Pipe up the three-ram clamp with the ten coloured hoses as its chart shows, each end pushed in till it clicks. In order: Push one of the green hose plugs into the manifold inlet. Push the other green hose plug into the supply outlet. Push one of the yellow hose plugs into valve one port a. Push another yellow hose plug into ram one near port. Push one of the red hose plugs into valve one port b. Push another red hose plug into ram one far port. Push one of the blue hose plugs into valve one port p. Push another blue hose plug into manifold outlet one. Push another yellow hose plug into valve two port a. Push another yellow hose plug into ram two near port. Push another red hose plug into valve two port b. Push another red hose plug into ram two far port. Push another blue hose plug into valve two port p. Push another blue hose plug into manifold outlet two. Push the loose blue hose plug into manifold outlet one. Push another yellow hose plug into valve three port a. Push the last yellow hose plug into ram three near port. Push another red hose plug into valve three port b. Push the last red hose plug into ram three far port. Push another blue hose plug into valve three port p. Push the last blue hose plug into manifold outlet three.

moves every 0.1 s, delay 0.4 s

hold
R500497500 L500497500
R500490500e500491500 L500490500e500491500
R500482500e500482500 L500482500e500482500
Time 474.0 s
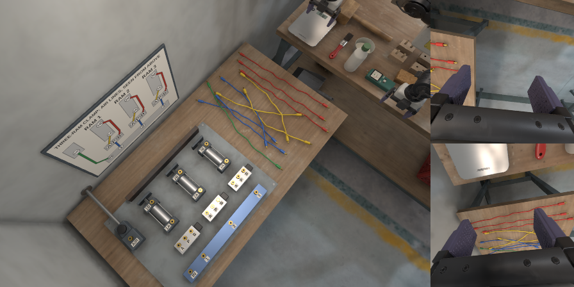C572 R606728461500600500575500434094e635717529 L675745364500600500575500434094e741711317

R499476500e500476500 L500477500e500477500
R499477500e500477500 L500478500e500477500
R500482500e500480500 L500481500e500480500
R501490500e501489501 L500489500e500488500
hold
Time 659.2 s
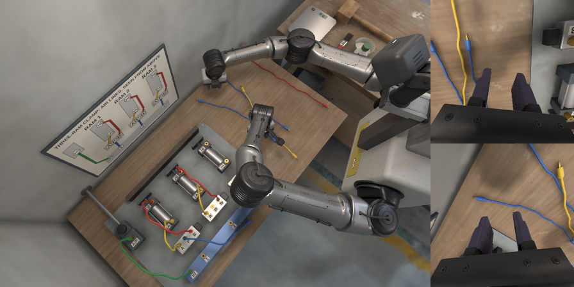C572 R494760398498600509598500521035e574711411 L544769340512597481416500446036e521686279

R496501502509484505500 L512502501490497493500
R497501502509484505500 L512502502490497493500
R497501502508484505500 L512502502490498493500
R497501502508484506500 L513502502490498493500
R498502502508484506500 L512503502490497493500
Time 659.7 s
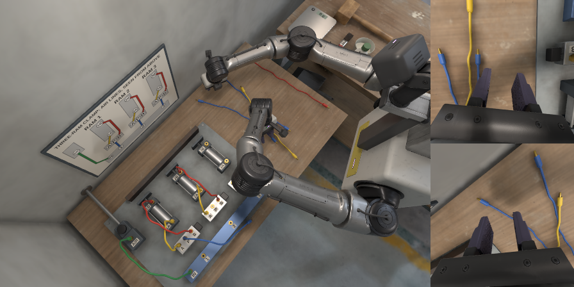C572 R492761399487596524588500548035e575710413 L551770341525590465418500442036e523691286

R498502501508484507500 L512504502490497493500e505510513
R498503501507483507500 L512504502490497493500
R498503501506483508500 L512505502490498493500
R498505502506484508500 L512507501490498492500
R498506501505484508500 L512509501491497492500
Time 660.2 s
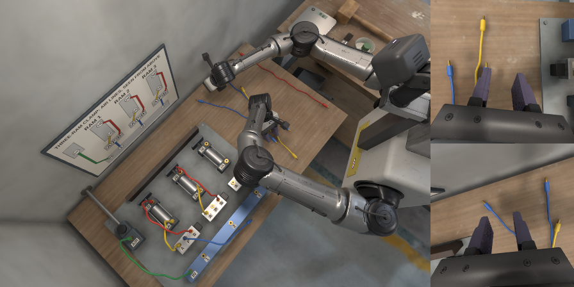C572 R490761400466589531568500574035e579710419 L558771342540577450421500438036e525697294

R498508501505484509500 L511512501492497493500
R498511502504484509500 L509515502493498494500
R498518502503485508500 L506516501495499496500
R497523502503487507500 L504515501497499498500
R497517501502492505500 L501509500
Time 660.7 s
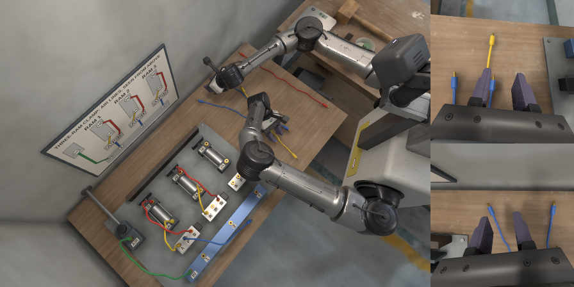C572 R489764401447580528546500589035e584712426 L563775343551563441424500435036e527707300

hold
L499500500
hold
L500502500500500499483
L501510501
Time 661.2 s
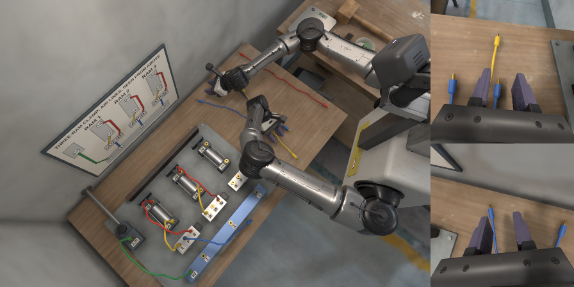C572 R488772401435573520529500596035e588717429 L565781343554558439425500434036e529713302

L501518502e505510506
L501519503
L501515502
L500512500
L499509499
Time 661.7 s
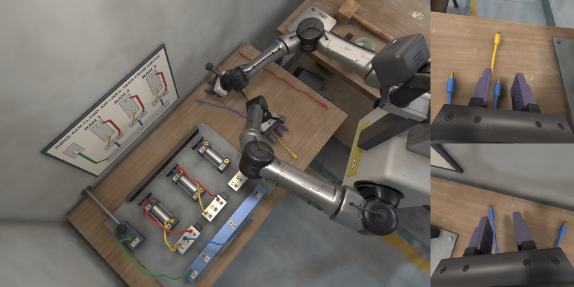C572 R488772402435573520529500596035e588717429 L565786344555557439425500434021e530716303

L499505500
L500503500500501501481
hold
hold
hold
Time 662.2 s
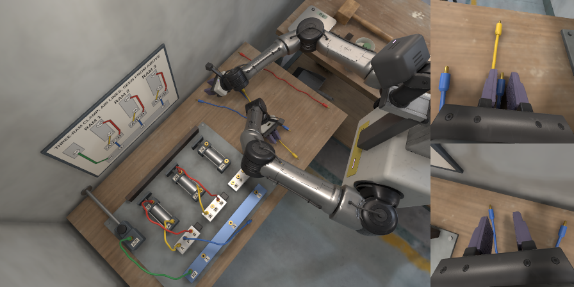C572 R488772402435573520529500596035e588717429 L565790344555557439425500434019e532719304

L500503500
hold
hold
hold
R495501497501500503500 L500500500504500503500
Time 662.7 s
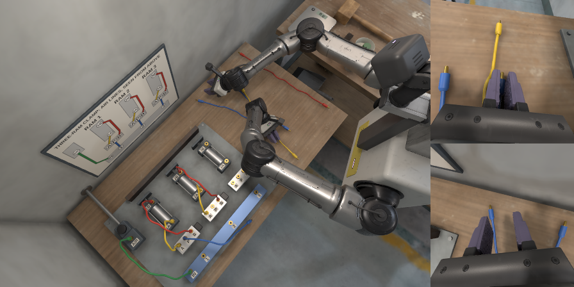C572 R488772402435573520529500596035e588717429 L565790344554557438425500434011e532719305

R489502494502500506500 L501496499508500506500
R483507490502500508500 L501494499511500509500
R480511489503500509500 L500493499511499510500
R482515490503500509500 L500495500511499510500
R485517491502500508500 L500496500512500510500e494477492
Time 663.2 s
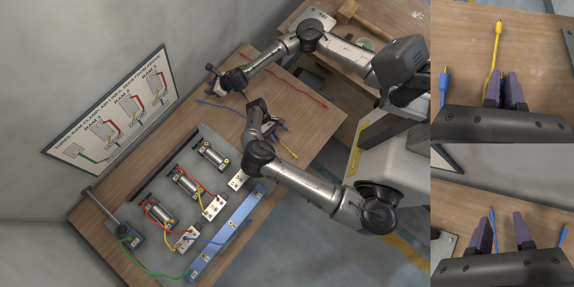C572 R486772401432570521529500596035e587719428 L565790344552562441425500434011e530717303

R489515493501500506500 L500497501511500509500
R493512496501500504500 L499498500510500508500
R496507498501500502500 L499500500506500505500
L500500500
hold
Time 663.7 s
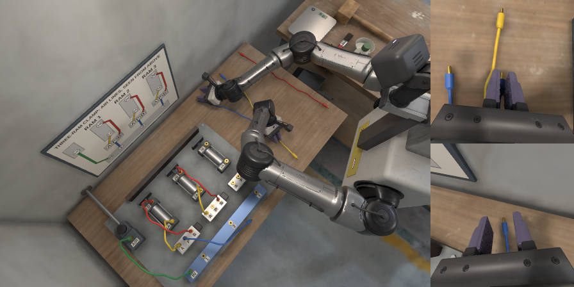C572 R477780395422559523529500596035e583727419 L565787344538582457425500434011e527706299

hold
R499509503500502500484
R498518505500503500500
R498520504500503500500
R499515502
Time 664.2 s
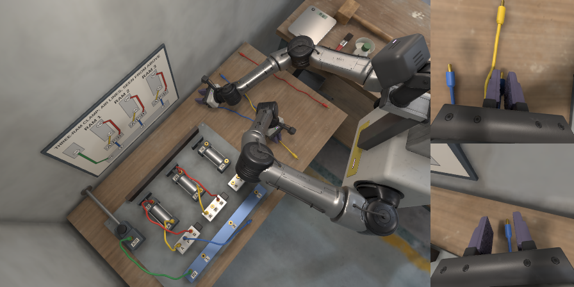C572 R476781395422558524529500596035e582729418 L565787344535585460425500434011e526704297

R500512501
R500509501
R500505500
hold
hold
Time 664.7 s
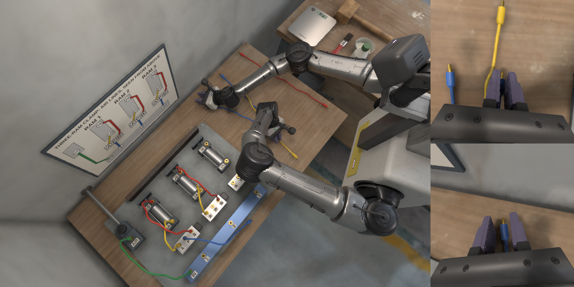C572 R475790397423557527532500595019e582734414 L565787344535585460425500434011e526704297

R500502500500500500481
hold
hold
hold
hold
hold
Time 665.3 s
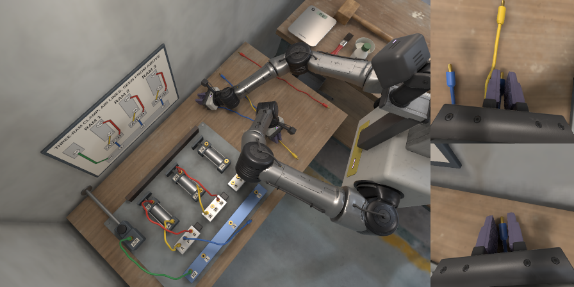C572 R475790397422557527532500595019e582734414 L565787344535585460425500434011e526704297

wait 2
R501493499498500494500 L500496500502500501500
R502483498496501489500 L500493500504500503500
R504474496494504485500e491469502 L499490500505500505500
R507473494494506483500 L498488500506500505500
R510474490493507483500 L498487500506500505500
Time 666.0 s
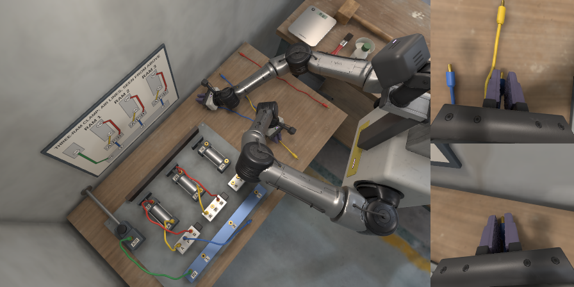C572 R476790397423558527533500595011e581733414 L565787344535585460425500434011e526703297

R512477487493509485500 L498487499506500506500
R514479485493512486500 L498488499507500506500
R515481484493513487500 L497487499507500506500
R516483484493515488500 L496488499507500505500
R517486484493516490500 L496488498507501506500e501480494
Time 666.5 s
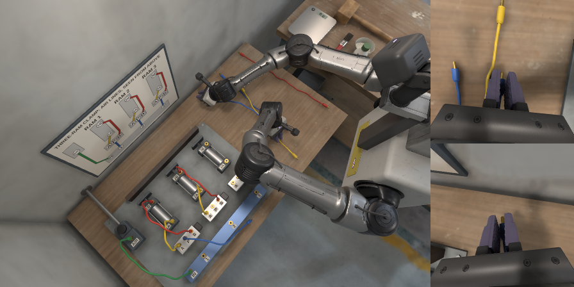C572 R480776393446581525543500590011e577720414 L565781344526592470425500434011e525695294

R518488483493516491500 L495489497507501506500
R519489482493517492500 L494489497507501506500
R520491481493517493500 L493490496506501505500
R520492481493517494500 L492490496506501505500
R520493482493517494500e499497499 L490491495507501505500
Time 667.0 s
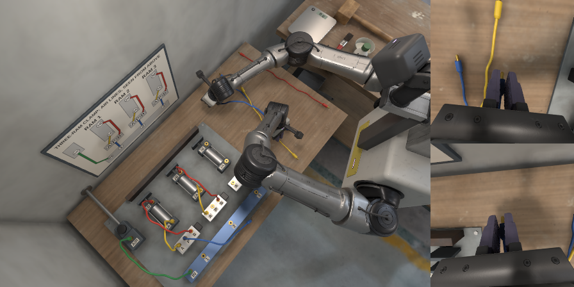C572 R489768385470592525565500576011e574715411 L563774343515597482424500435011e525685290

R520493482493517494500 L488492494507502506500
R520493482492517495500 L485494493507502506500
R520494483491517495500 L483495492507502506500
R520495484491517496500 L483496491507502505500
R520495483491517496500 L482496491506502505500e498491480
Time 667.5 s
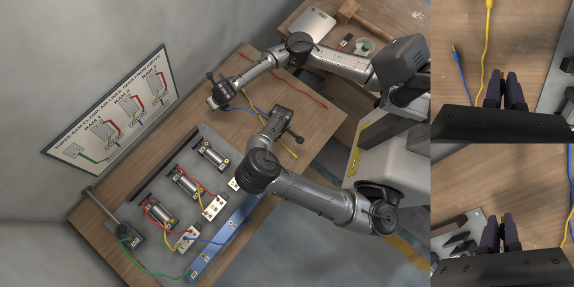C572 R498764376486597520583500555011e574714410 L559770341507600493423500436011e524678283

R520495483490517497500 L482496491507502505500e499492481
R521495483490516497500 L483496492507502505500
R521496484490516498500 L483497492507502505500
R521496483490516499500 L484498492507502505500
R521496483489516499500 L484497492507502506500e495506474
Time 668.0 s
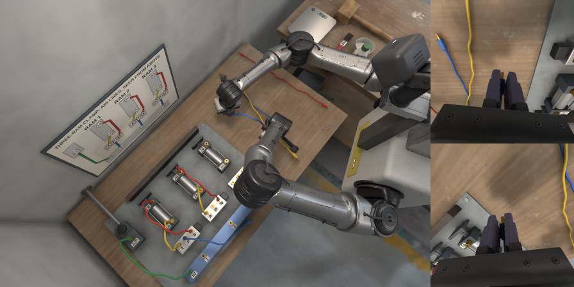C572 R510761366498600505597500524011e576717413 L549767336496600506420500440011e523673273

R521496483489516500500 L485497492507502506500e494513471
R521497484489517501500e512509513 L485497493507502505500e495512472
R522497483489517501500 L485497493507502505500
R522496483489516501500 L485497494507502505500
R522497483490516502500 L485498493507502505500
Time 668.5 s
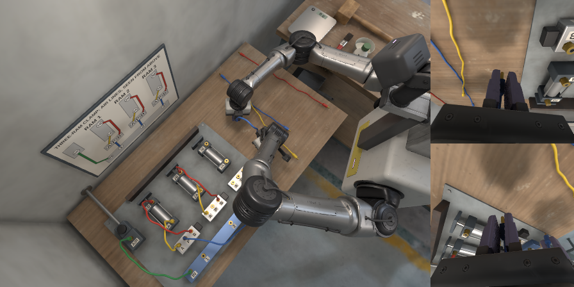C572 R520759358500599488600500498011e581722419 L541766332487598518418500442011e521675260

R522497483490516503500 L485498493508502505500e499513472
R522498483490516504500 L485498493508501505500e498520467
R523498483490516505500 L486497493507501504500e500518470
R523497483490516505500 L486497493507502504500e502511474
R523498482491516505500 L485497495508502505500e503508477
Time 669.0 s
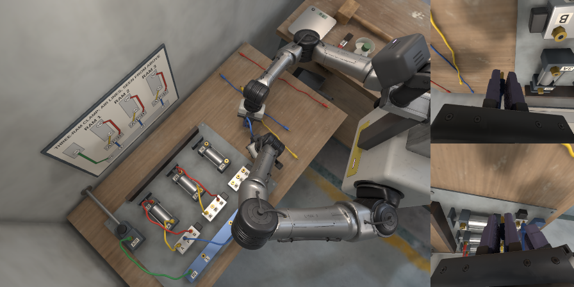C572 R531757350490595471595500468011e588728425 L533764328479593531416500445011e520679246

R522498482491516506500 L486498494507502505500
R521499483492514506500 L488499494506501504500
R518499486493512505500 L491499496505501503500
R511499492496508503500 L495499498
hold
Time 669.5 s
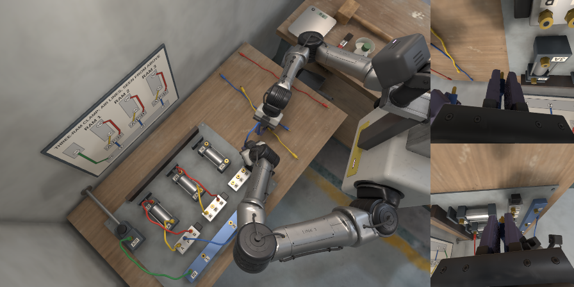C572 R544755340469586460579500439011e595736428 L525763325473585545414500448011e521686233

hold
hold
L500500500
B500500501
B501503510
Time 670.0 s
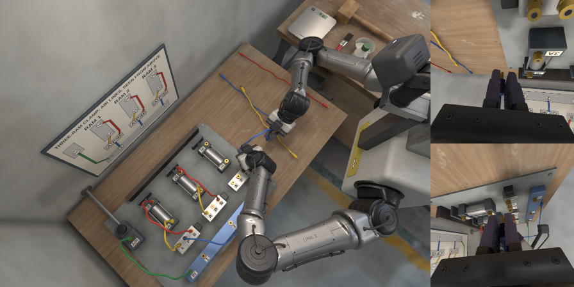C572 R549755336460582459571500430011e597741428 L522762323471582549414500449011e522688229

B503509526
B505515543
B507520557
B510522565
B511522567
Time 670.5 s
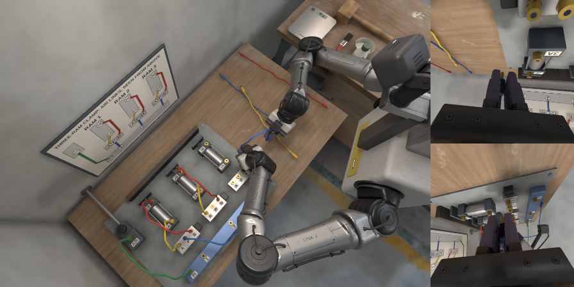C572 R548755333461582458574500432011e592741425 L522763319469582548416500446011e524688224

B510520561
B509516551
B507511536
B504505518
hold
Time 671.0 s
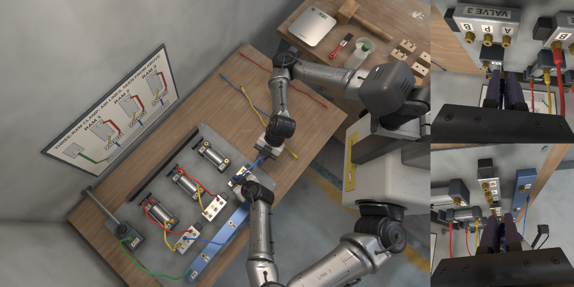C572 R536755301472582450587500450011e559741402 L513762283459582540430500429011e537688191

hold
hold
hold
hold
hold
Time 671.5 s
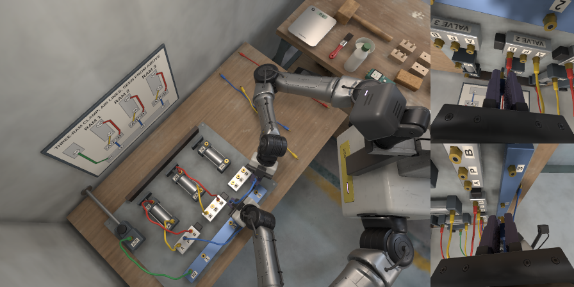C572 R534755292475582449590500456011e550741394 L512762272457582537434500424011e542688182

hold
hold
R500500499
hold
R498503497 L494502497
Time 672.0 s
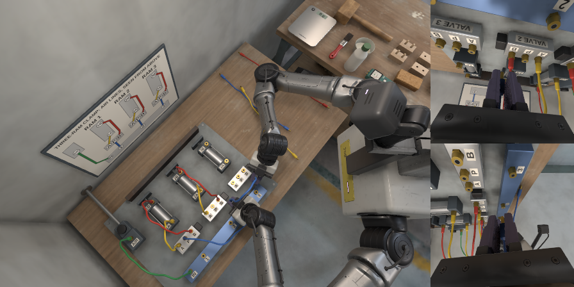C572 R534755293475582449590500456011e550741394 L512762272457582537434500425011e542688183

R494509488 L481507490
R491515480 L468512485e503511493
R488517476 L461515486e500515496
R489516479 L465517492501501500500e496512503
R493515486 L476517502
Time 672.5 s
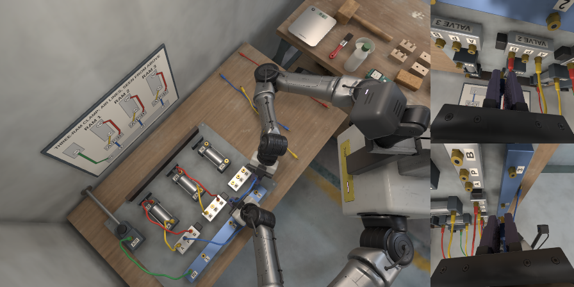C572 R533757291475582449590500456011e549742392 L509764271457582537434500425011e542688182

R497511493 L488514506
R499506498 L497508505
hold
hold
hold
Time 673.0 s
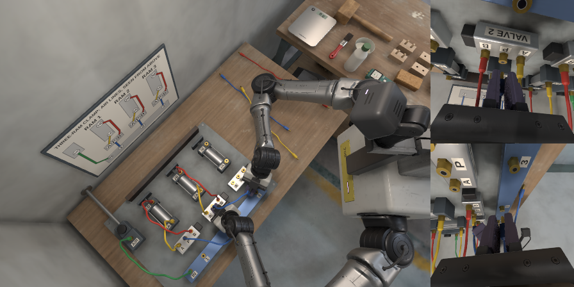C572 R529764282475582449590500456011e548746384 L495771268457582538434501425011e540694184

L500504500
L500507500
L500508500
L500506500
L500508500
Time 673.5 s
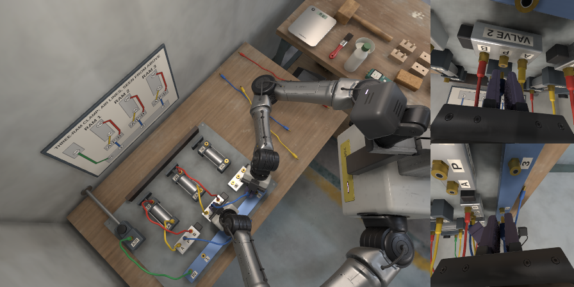C572 R528765281475582449590500456011e548746384 L494772268457582538434500425011e540695184

L500509500
L500507499
hold
hold
hold
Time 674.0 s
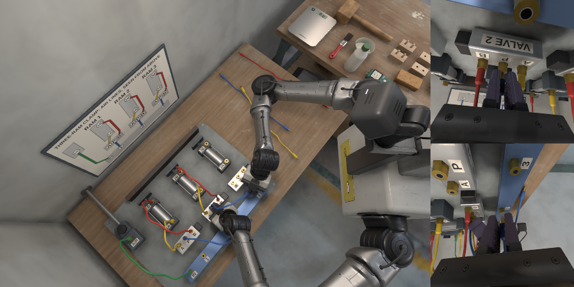C572 R529765281475582449590500456011e548746384 L494776268457582539434500425011e539698184

L501507499
L501511499
L502514499
L502515498498499499500
L502513498
hold
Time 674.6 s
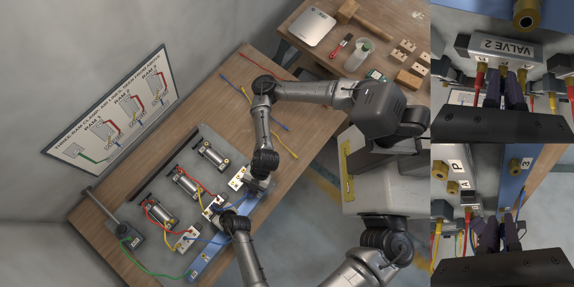C572 R528765281475582449590500456011e548746384 L494777268457581539433500425011e540700184

L503511497
L503510497
L502504499
L500498500e496490507
L500497500
hold
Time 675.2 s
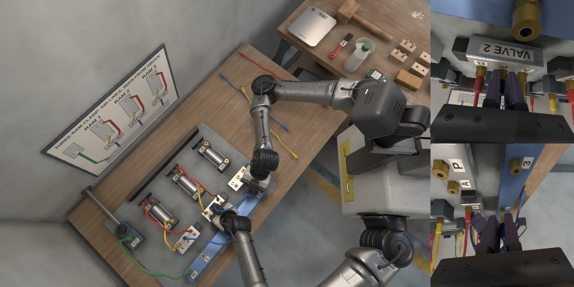C572 R528765281475582449590500456011e548746384 L494779268456581539434500425011e540701183

L500497500
hold
hold
L500497500501500500510
L500497500501500500508
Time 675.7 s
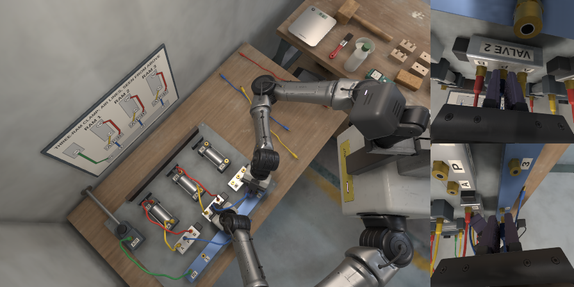C572 R529765281475582449590500456011e548746384 L494779268457582537434500425011e539699185

hold
hold
L502500498
L508494493
L515486486
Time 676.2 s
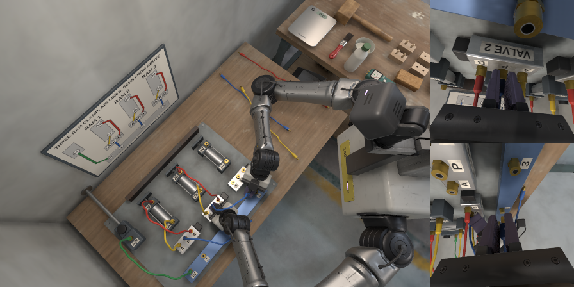C572 R529765281475582449590500456011e548746384 L494778269457582538434500425021e539698185

L522475479
L526465477e529487465
L526459477e532486466
R499501498 L524457478
R491504487 L525459478
